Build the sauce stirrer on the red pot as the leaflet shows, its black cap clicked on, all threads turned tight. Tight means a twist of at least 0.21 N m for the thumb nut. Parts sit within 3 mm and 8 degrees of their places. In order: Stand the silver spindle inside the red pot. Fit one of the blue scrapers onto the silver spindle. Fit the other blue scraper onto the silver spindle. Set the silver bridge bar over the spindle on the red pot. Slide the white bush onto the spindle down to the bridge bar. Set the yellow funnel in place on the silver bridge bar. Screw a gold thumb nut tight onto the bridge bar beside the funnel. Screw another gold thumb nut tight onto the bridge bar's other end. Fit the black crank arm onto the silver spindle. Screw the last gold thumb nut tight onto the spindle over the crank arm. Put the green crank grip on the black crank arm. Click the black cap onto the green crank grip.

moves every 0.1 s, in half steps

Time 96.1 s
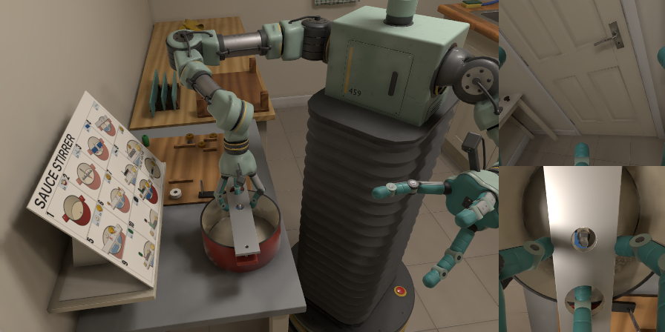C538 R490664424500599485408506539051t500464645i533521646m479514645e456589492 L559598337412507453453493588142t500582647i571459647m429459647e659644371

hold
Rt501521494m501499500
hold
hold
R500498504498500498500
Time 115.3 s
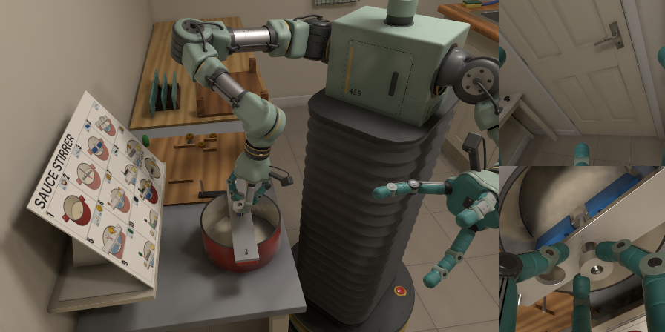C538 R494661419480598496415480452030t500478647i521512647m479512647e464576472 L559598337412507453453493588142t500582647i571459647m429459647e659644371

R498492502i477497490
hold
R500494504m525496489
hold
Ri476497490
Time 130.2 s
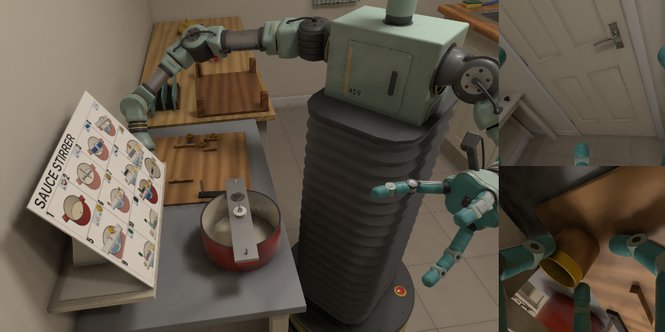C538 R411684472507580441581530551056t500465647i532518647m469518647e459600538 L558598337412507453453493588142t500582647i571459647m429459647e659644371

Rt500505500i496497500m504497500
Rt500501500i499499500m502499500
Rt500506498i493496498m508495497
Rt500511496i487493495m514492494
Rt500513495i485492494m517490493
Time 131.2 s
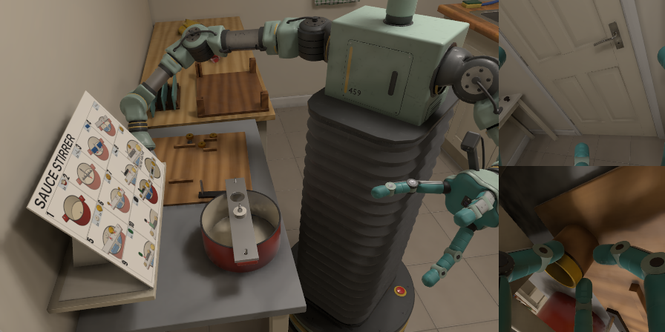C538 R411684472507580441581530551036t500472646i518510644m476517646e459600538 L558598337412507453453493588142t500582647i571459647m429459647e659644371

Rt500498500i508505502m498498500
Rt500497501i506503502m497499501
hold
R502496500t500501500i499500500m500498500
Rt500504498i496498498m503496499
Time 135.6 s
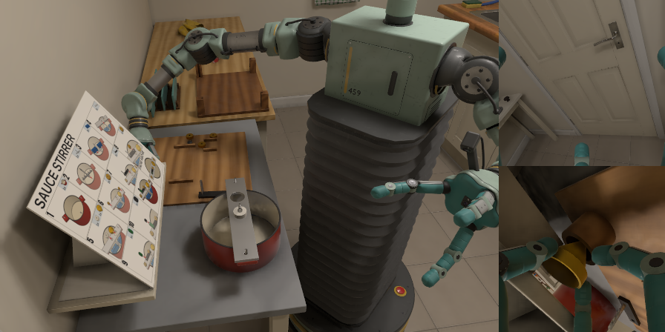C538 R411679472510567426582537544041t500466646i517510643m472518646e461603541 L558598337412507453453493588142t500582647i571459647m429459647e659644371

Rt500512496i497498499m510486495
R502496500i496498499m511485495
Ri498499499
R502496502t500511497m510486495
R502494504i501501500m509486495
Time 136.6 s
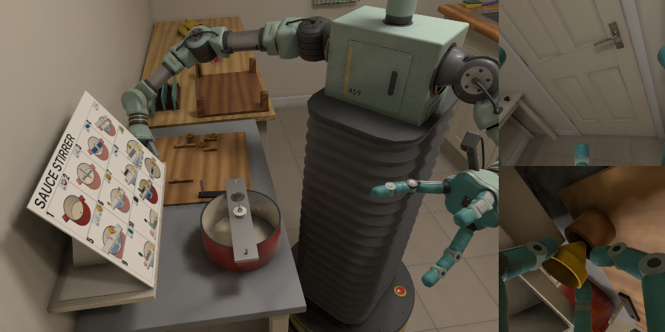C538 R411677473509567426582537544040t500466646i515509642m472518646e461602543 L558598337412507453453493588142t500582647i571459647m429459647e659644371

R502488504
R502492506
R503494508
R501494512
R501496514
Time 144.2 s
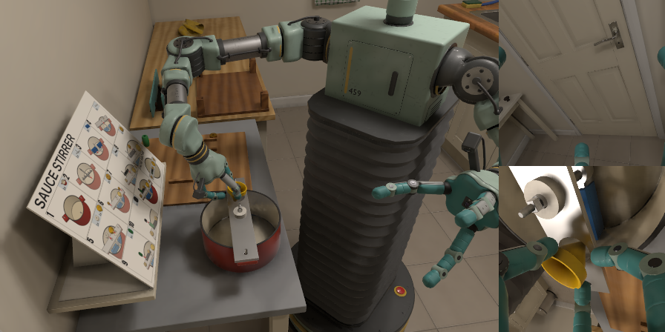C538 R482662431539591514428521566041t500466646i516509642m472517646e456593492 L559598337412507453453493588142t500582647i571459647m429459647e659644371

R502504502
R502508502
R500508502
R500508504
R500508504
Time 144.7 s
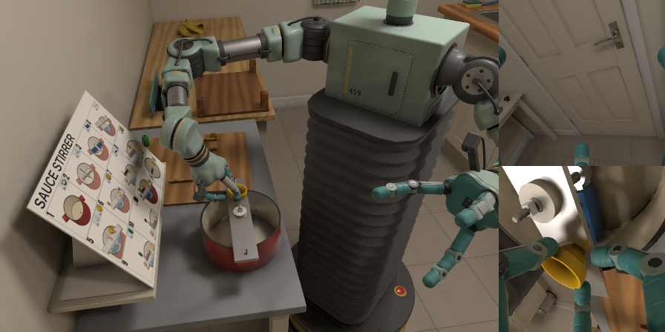C538 R482664431539591514428521566041t500466646i516509642m472517646e456594492 L559598337412507453453493588142t500582647i571459647m429459647e659644371

R500508504
R500508502
R502508502
R502506502
R502504502
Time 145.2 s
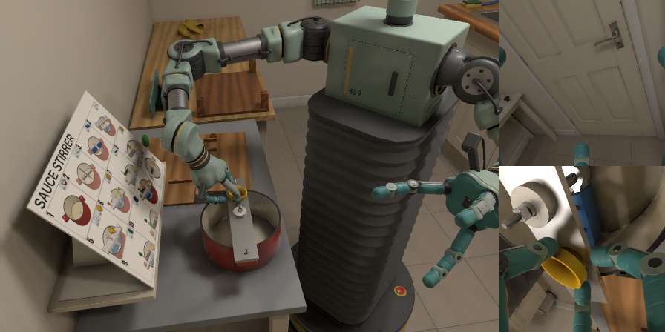C538 R482667431539591514428521566041t500466646i516509642m472517646e456595491 L559598337412507453453493588142t500582647i571459647m429459647e659644371

hold
hold
hold
Rt500507498m507492497
Rt500502499m502497499
Rt500499500m499500500
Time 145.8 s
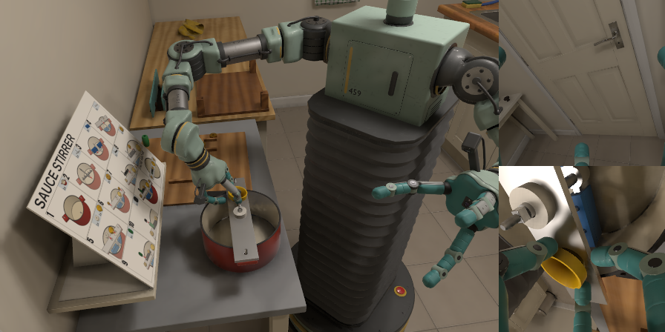C538 R482667431539591514428521566041t500465646i516509642m472518646e456595491 L559598337412507453453493588142t500582647i571459647m429459647e659644371

Rt500498500i502501500m498501500
Rt500497500i504502500m497501500
Rt500496500i505503501m496502500
Rt500496500i512507503m496501500
Rt500499500i512507503m498500500
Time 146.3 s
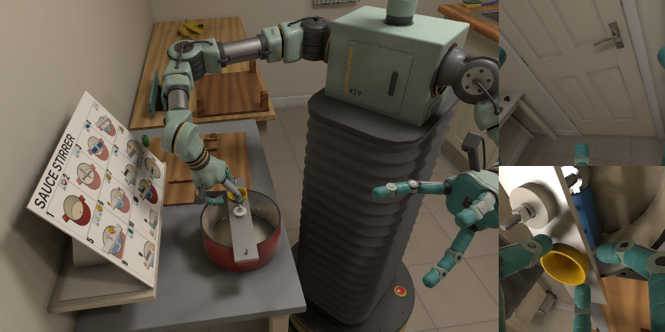C538 R482667431539591514428521566055t500460647i524514644m467520646e456595491 L559598337412507453453493588142t500582647i571459647m429459647e659644371

Rt500501500i511506503
hold
Ri504502501
hold
hold
R500484502e500484496
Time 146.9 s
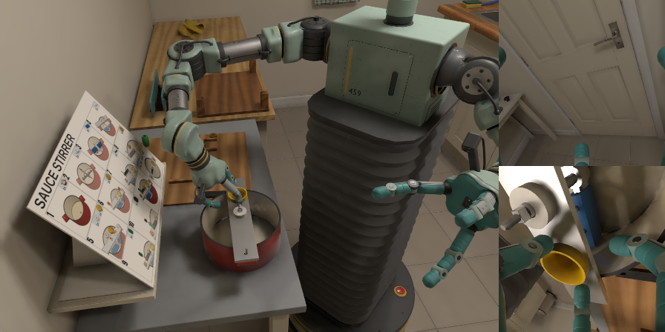C538 R482667431539591514428521566061t500461647i533519647m466519646e456595491 L559598337412507453453493588142t500582647i571459647m429459647e659644371

R500468504t500504500i496498500m503498500
R498448506500498502500t500512500i491495500m510494500
R499436512500498506500t500503499i496498499m504497499
R494446532499492514500t500502500i498499500m502499500
R488464557500488526500t500504500i496498500m504498500
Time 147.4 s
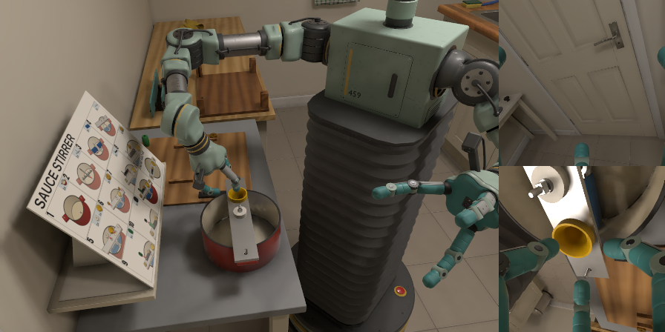C538 R481657434534593515425517564048t500467646i527516646m472516646e456588494 L559598337412507453453493588142t500582647i571459647m429459647e659644370

R483484577500484534500t500506499i494496499m506497499
R480492586503482540500t500502500i498499500m502499500
R478496588503480540500t500502500i498499500m502499500
R478496588505480542500t500506498i493496497m507496497
R478496588507480542500t500501500i498499500m502499500
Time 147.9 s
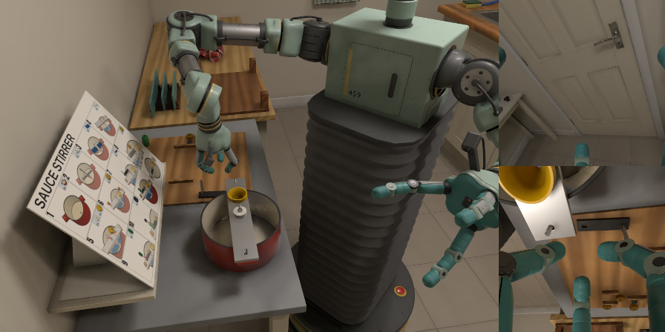C538 R476656451506598518416495554036t500474646i522513646m477513646e455580506 L559598337412507453453493588142t500582647i571459647m429459647e659644370

R478498590507480542500t500505498i492495497m507496497
R478500590508480538500t500497502i504502502m497502502
R476502590508478536500
R470506588508480530500
R464512589506480524500
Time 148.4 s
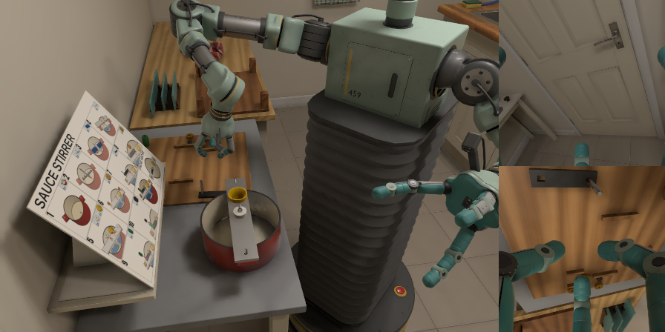C538 R469656470475594522414468539036t500473647i523513646m478513646e456576517 L559598337412507453453493588142t500582647i571459647m429459647e659644370

R458520591503480514500
R454526595502480506500
R459534603500480496500e532560646
R465538613497480488500e553580669
R472544622495478480500e576582683
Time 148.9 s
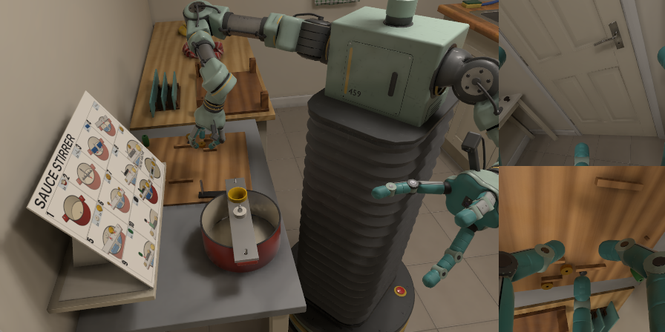C538 R460663491470594518410466526038t500473647i523513646m477514646e461584545 L559598337412507453453493588142t500582647i571459647m429459647e659644370

R474550626492478476500e597568672
R478552624490478473500e604554650
R478552622488478471500e604540621
R476554618488476471500e594526596
R471552612486476473500e577516569
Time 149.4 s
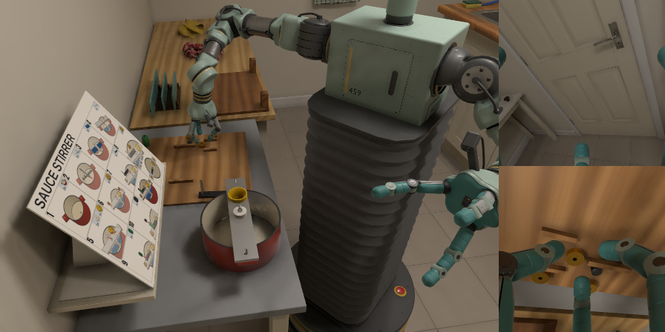C538 R454676520490599506401489510038t500473647i523513646m477514646e484596577 L559598337412507453453493588142t500582647i571459647m429459647e659644371

R475552584488480477500e542510535
R483548551491484483500e513500511
R493532522
R499514508498496496500
hold
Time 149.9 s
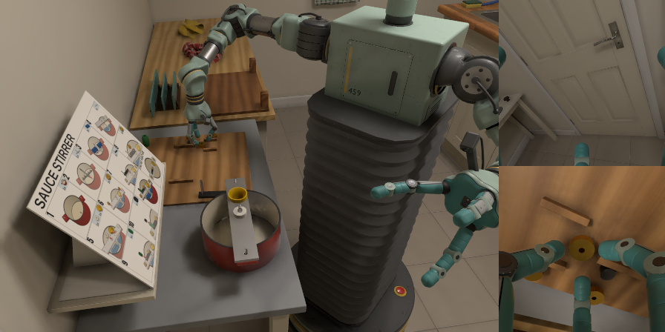C538 R451684529500600500400500501038t500473647i523513646m477514646e489597581 L558598337412507453453493588142t500582647i571459647m429459647e659644371

hold
hold
hold
hold
R502496498
R504496496
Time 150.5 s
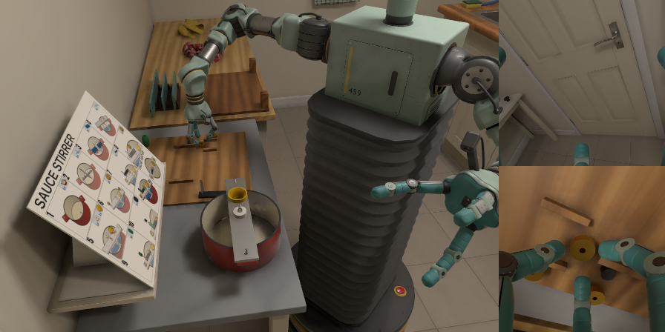C538 R451684529500600500400500501038t500473647i523513646m477514646e489597582 L558598337412507453453493588142t500582647i571459647m429459647e659644371

hold
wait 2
R502498502
R502502502
R502506502
R502510500e487490491
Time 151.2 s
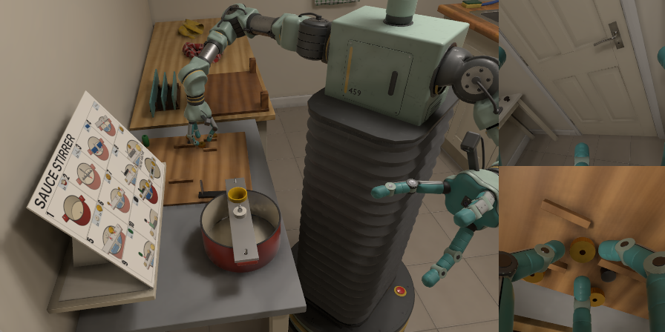C538 R451685529500600500400500501038t500473647i523513646m477514646e489597581 L558598337412507453453493588142t500582647i571459647m429459647e659644371

R502512500
R502512500
R502510500
R502510502
R502510502
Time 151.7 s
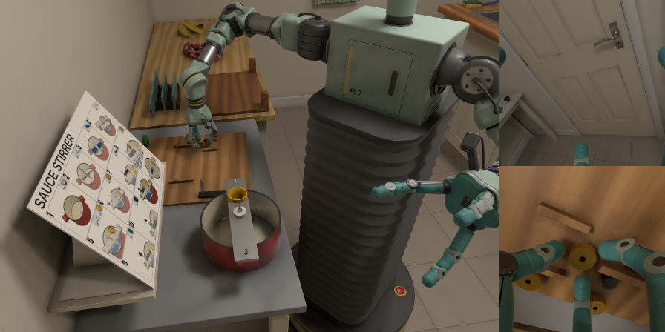C538 R451688529500600500400500501038t500473647i523513646m477514646e487595580 L558598337412507453453493588142t500582647i571459647m429459647e659644371

R502510502
R502510500e487492491
hold
hold
hold
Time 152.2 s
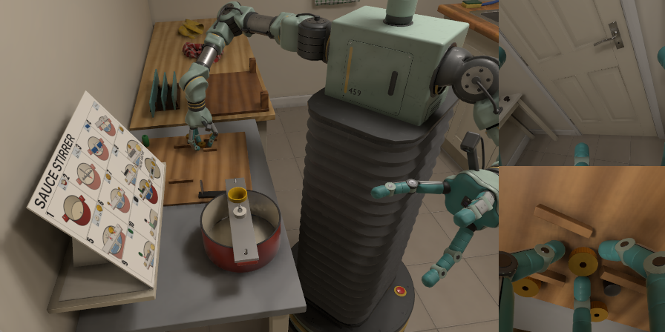C538 R451690529500600500400500501038t500473647i523513646m477514646e485595579 L558598337412507453453493588142t500582647i571459647m429459647e659644371

hold
Rt500505500i497498500m503498500
Rt500506500i496498500m504497500
Rt500506500i496498500
Rt500506500i496498500m504498500
Rt500506500i496498500m504498500
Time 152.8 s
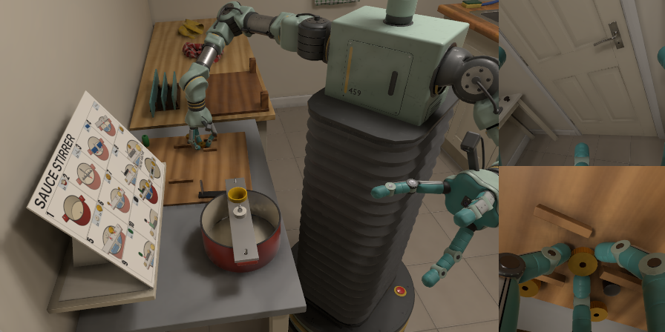C538 R451690529500600500400500501027t500480647i519511647m481511646e485595579 L558598337412507453453493588142t500582647i571459647m429459647e659644371

Rt500501499i496498500m504498500
Rt500504498i496498498m503498498
Rt500509496i490494495m509494495
Rt500514494i485491492m515491492
Ri484490491m516491491
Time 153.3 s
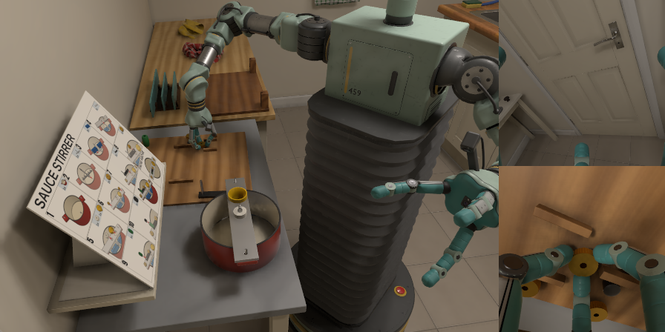C538 R451690529500600500400500501023t500482647i518511646m482510646e485595579 L558598337412507453453493588142t500582647i571459647m429459647e659644371

R502494500t500513494
R502480500
R504462498500498500500i485490492
R511444481500494500500
R517434459500488500500
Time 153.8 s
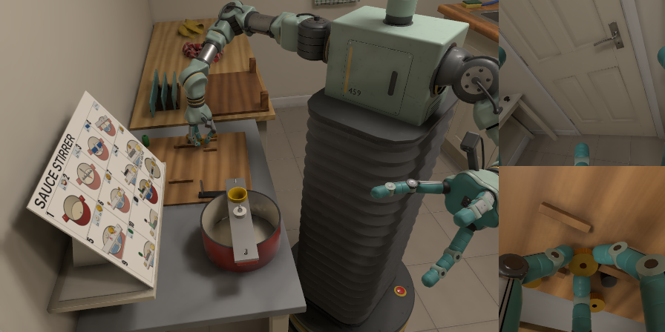C538 R451685528500600500400500500022t500482646i517511646m483510646e487594580 L558598337412507453453493588142t500582647i571459647m429459647e659644371

R528428434500480500500
R533424418500474498500
R536422407500472498500
R538422405500472500500
R538424405500472500500
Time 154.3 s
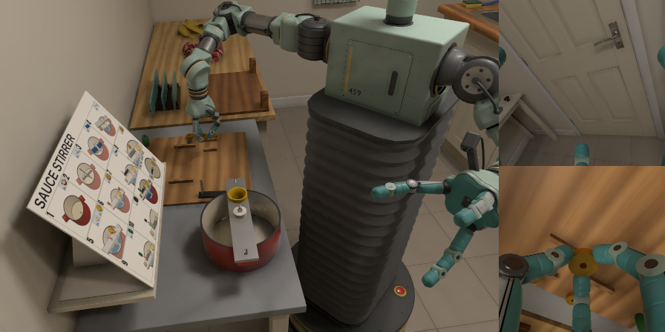C538 R457671513500600500401500485022t500482647i517510646m483510646e481592575 L558598337412507453453493588142t500582647i571459647m429459647e659644371

R540426405500472500500
R540432403500472500500
R542440403500472500500
R543452399500472500500e438480406 Le500500500
R547460397500472498500
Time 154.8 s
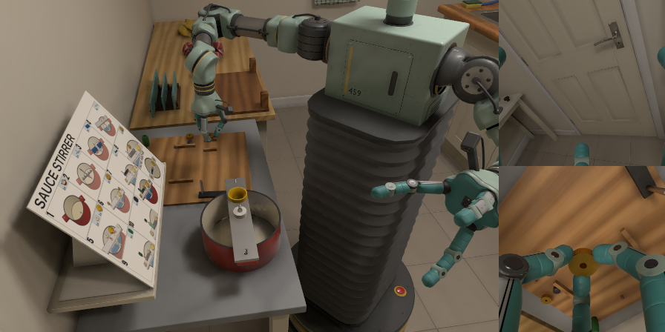C538 R465656491500600500407500464022t500482647i517510646m483510646e468590559 L558598337412507453453493588142t500582647i571459647m429459647e659644371

R549470395500472498500
R551478394500472500500
R553486390498472500500
R555492388498472500500i486489492m516493492
R555496388498472500500
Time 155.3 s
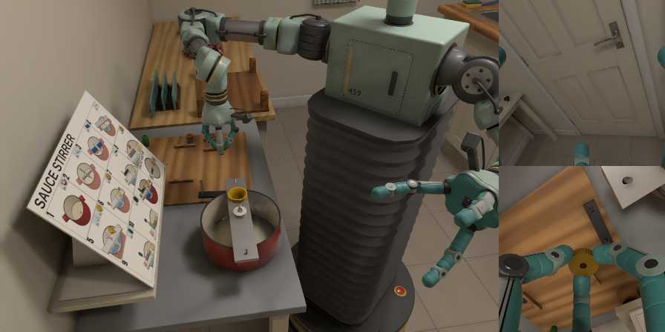C538 R476651468500600500417500445022t500482647i517510646m483510646e457586532 L558598337412507453453493588142t500582647i571459647m429459647e659644371

R553500394500474500500
R541512421500476500500
R525524452500482498500m515491493
R511522483
R504512498498496500500
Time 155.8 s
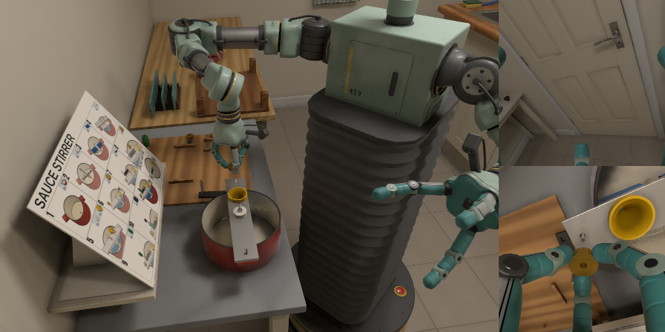C538 R485655449501600501428501431022t500482647i518510646m483510646e454587512 L559598337412507453453493588142t500582647i571459647m429459647e659644371

hold
hold
hold
Ri484491492m515491492
hold
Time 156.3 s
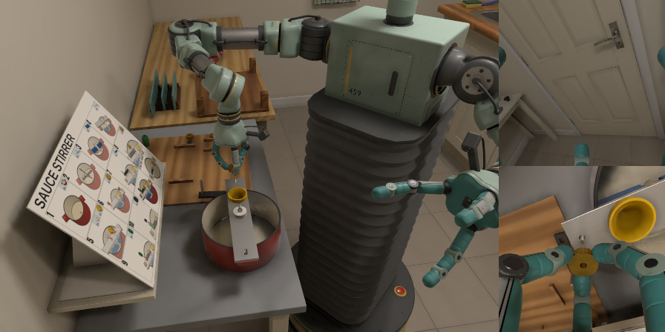C538 R485655449500600500428500430022t500482647i518510646m483510646e454588512 L559598337412507453453493588142t500582647i571459647m429459647e659644371

hold
R498496504
hold
hold
R502498502
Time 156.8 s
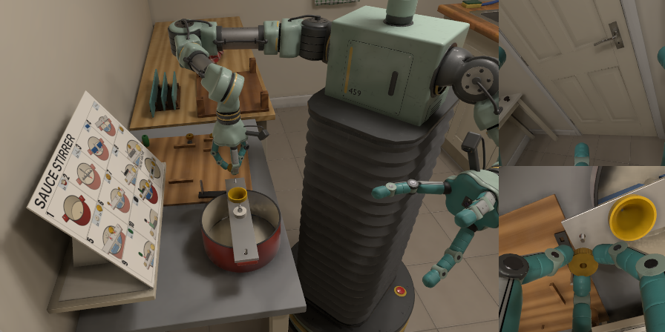C538 R485655449500600500428500430022t500482647i517510646m483510646e454587512 L559598337412507453453493588142t500582647i571459647m429459647e659644371

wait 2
R504506502
R508512501
R508520501
R508522501
R504516502
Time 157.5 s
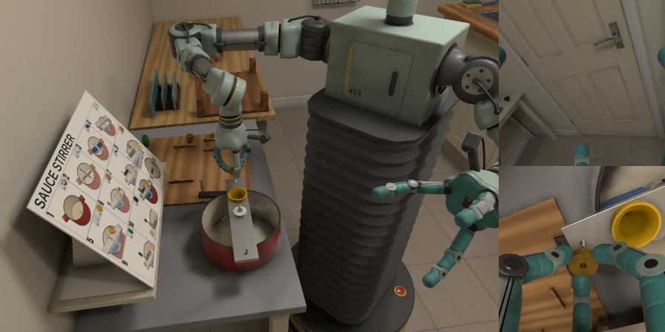C538 R486658449500600500428500430022t500482647i517510646m483510646e454589511 L559598337412507453453493588142t500582647i571459647m429459647e659644371

hold
Ri485489492
hold
hold
R502500500
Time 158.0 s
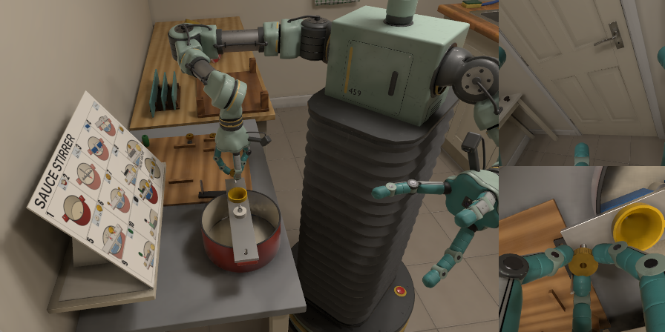C538 R486660449500600500428500430022t500482647i517510646m483510646e454590511 L559598337412507453453493588142t500582647i571459647m429459647e659644371

R502504500
R500508500
R500510502
R500510502
R502512502
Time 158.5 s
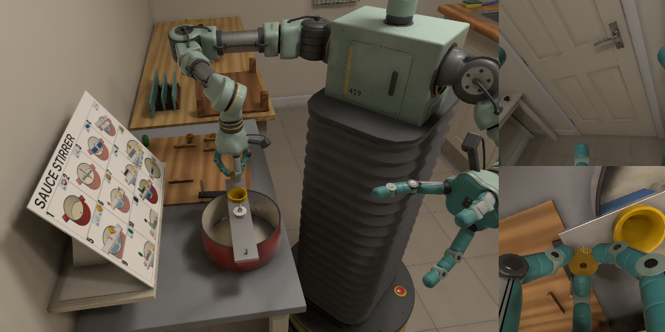C538 R486662449500600500428500430022t500482647i517510646m483510646e454591511 L559598337412507453453493588142t500582647i571459647m429459647e659644371

R502512502
R502512502
R500510502
R500510502
R502508502
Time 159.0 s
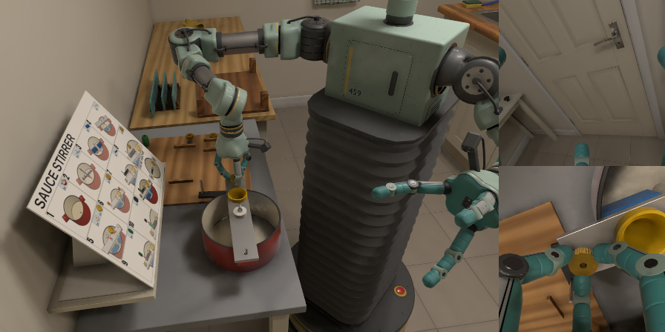C538 R486665449500600500428500430022t500482647i517510646m483510646e454593510 L559598337412507453453493588142t500582647i571459647m429459647e659644371

hold
R500498502
hold
hold
R502498502
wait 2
R502498502498544500500
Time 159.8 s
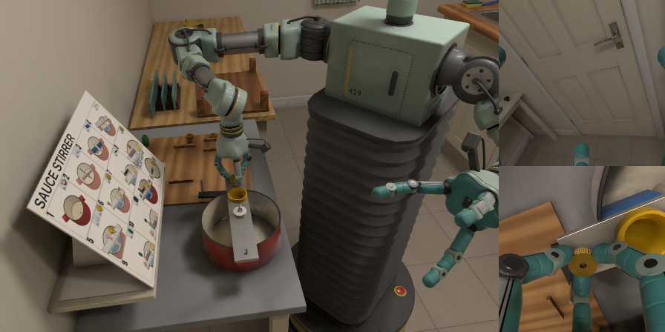C538 R486665449500600500428500430022t500482647i517510646m483510646e454593510 L559598337412507453453493588142t500582647i571459647m429459647e659644371

R502498502498588500500
R502498502500622500500
R500498502500630500500i484491491m515490491
R500498502500632500500
R500498502500632500500
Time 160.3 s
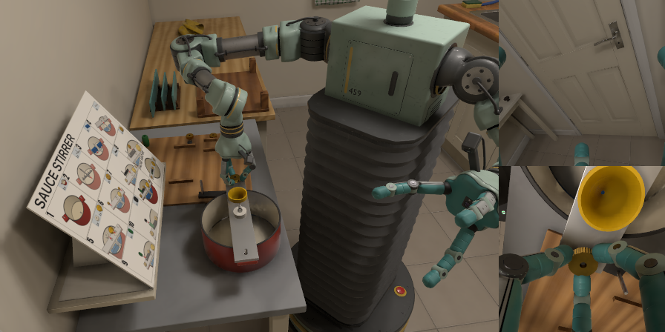C538 R486665449500600500401500514022t500482647i518510646m484510646e455598511 L559598337412507453453493588142t500582647i571459647m429459647e659644371

R500498502500632500500
R500498502500632500500
R500498504500632500500
R500498504500632502500
R500498504500632502500
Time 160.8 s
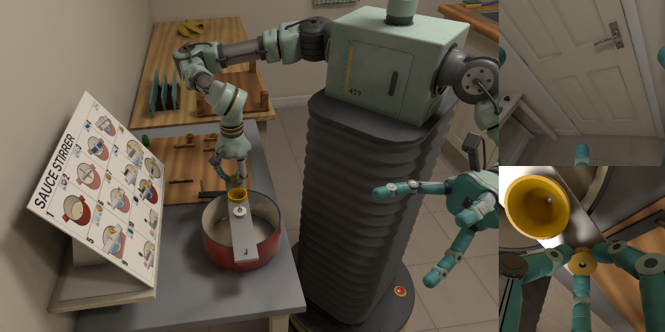C538 R486665449500600500458500591022t500482647i518509646m483509646e456605512 L559598337412507453453493588142t500582647i571459647m429459647e659644371

R500498504500632500500
R500498504500632500500
R500498504500632500500
R502498504500632500500e510542497
R502498504500632500500
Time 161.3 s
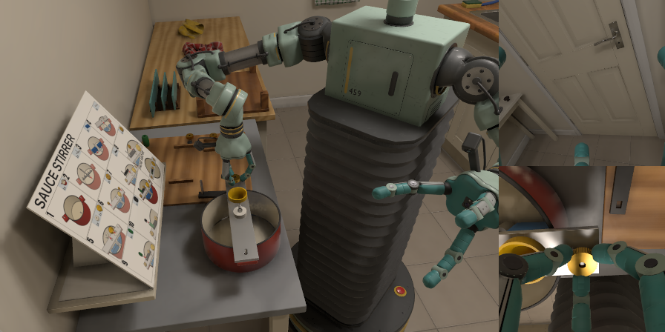C538 R486665448500600500545500589022t500481647i517509646m483509646e457612512 L559598337412507453453493588142t500582647i571459647m429459647e659644371

R502498504500632500500
R502498504502632500500e506524496
R502498504502632500500i485492492m515492492e504512494
R502498504500630500500e500502498
R502498504500630500500e500502500
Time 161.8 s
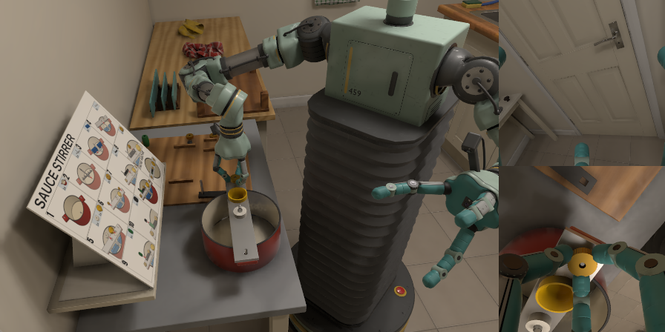C538 R486665449500600500600500501022t500482647i517510646m483509646e459618512 L559598337412507453453493588142t500582647i571459647m429459647e659644371

R502498504500632498500e502504500
R504498504500632498500e502502498
R504498504500632498500e500500500
R504498504500632500500
R504498504500624500500t500510495i489493494m512493494
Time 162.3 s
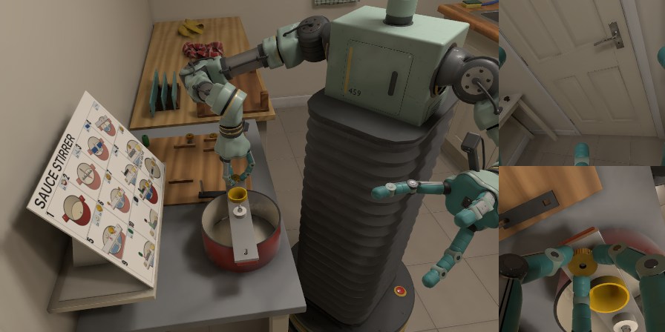C538 R486665449500600500563500422022t500482647i517510646m483510646e459618513 L558598337412507453453493588142t500582647i571459647m429459647e659644371

R504498502500586500500t500503499i496497499m504497499
R502498502500544500500t500499500i501500500m499500500
Rt500498500i502501500m499501500
Rt500497500i503501500m498501500
R502498502t500497500i503501500m498501500
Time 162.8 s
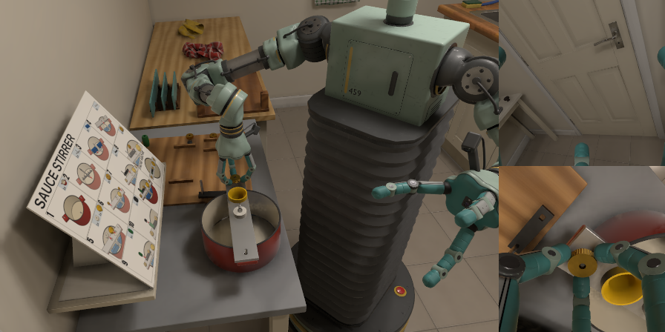C538 R486665449500600500529500404028t500479647i519511646m480511647e460621512 L559598337412507453453493588142t500582647i571459647m429459647e659644371

Ri502501500
Ri500500499
R500498502500498500500t500498500i499500500
R500496502500486500500i500500501
R500494502500466500500i501501501m500501500
R500494502500430500500
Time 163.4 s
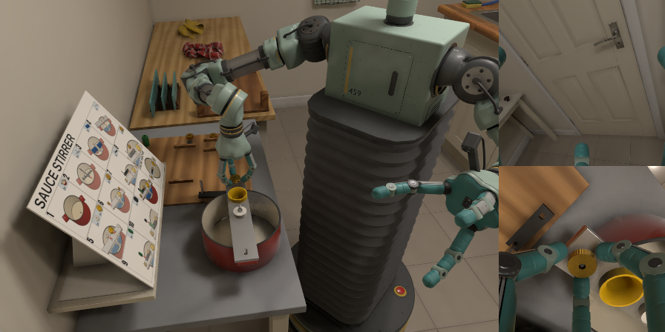C538 R486665449500600500536500407032t500476647i520512647m479511647e459620512 L559598337412507453453493588142t500582647i571459647m429459647e659644371

R502496502500398500500
R502498502500376500500
R502498502500370500500
R500496502500368500500
R500496502500366500500
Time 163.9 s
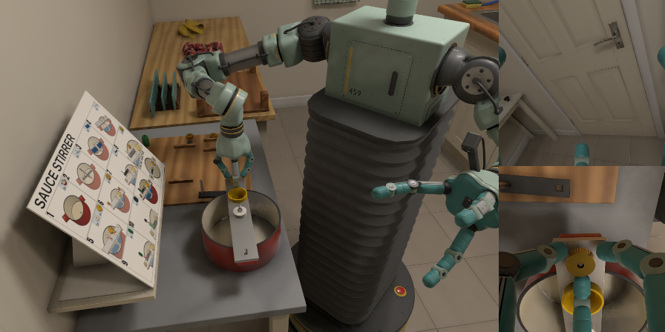C538 R486664449500600500595500468033t500475647i521512647m479512647e457613512 L559598337412507453453493588142t500582647i571459647m429459647e659644371

R500498502500366498500
R502498502500366498500
R502498502500366500500
R502496502500366500500
R500498502500366500500
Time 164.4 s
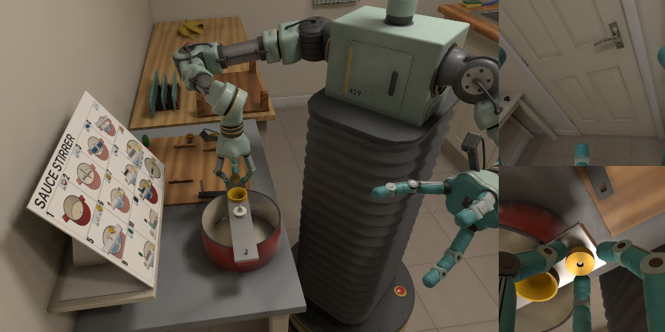C538 R486664449500600501583500556033t500475647i521512647m479512647e455605512 L559598337412507453453493588142t500582647i571459647m429459647e659644371

R500498502500368500500
R500498502498368500500
R502496502498366500500
R502496502500366500500
R500498502500366500500
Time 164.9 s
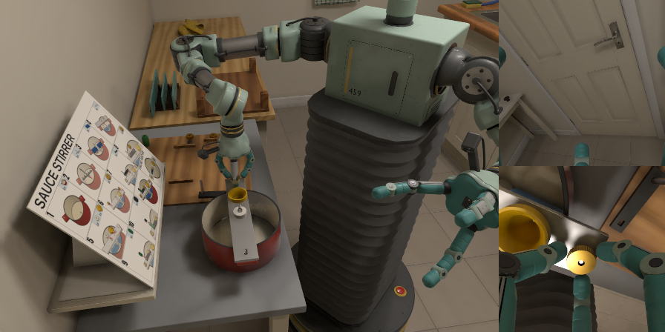C538 R486664449499600500487500599033t500475647i521512647m479512647e455598511 L559598337412507453453493588142t500582647i571459647m429459647e659644371

R500498502500366500500
R500498502500366500500
R500496502500366500500
R502498502500366500500
R502498502500366500500
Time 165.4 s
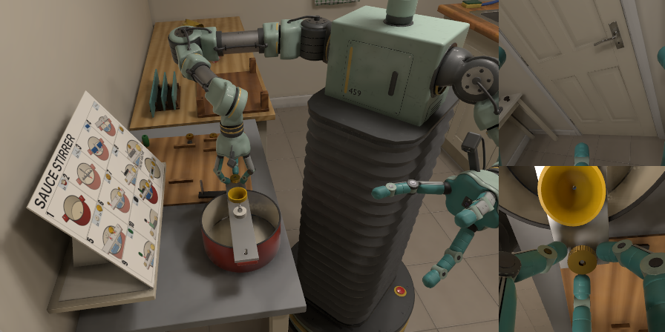C538 R486664449499600500413500550033t500475647i521512647m479512647e454591510 L559598337412507453453493588142t500582647i571459647m429459647e659644371

R502498502500366500500
R500498502500366500500
R500498502500368500500
R500498502500368500500e501466490
R500498502500366500500
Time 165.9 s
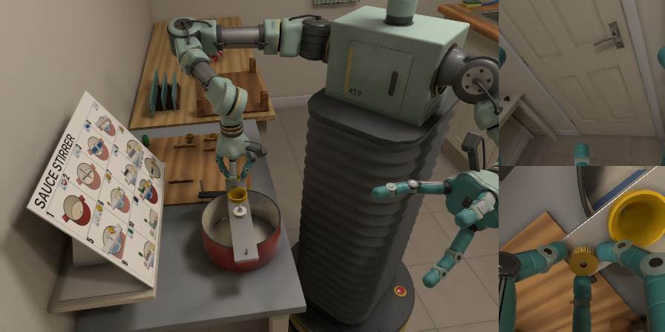C538 R486665449500600499417500445033t500475647i521512647m479512647e454585509 L559598337412507453453493588142t500582647i571459647m429459647e659644371

R500496502500366500500
R502496502500374500500
R502496502500412500500
R502498502500454500500
hold
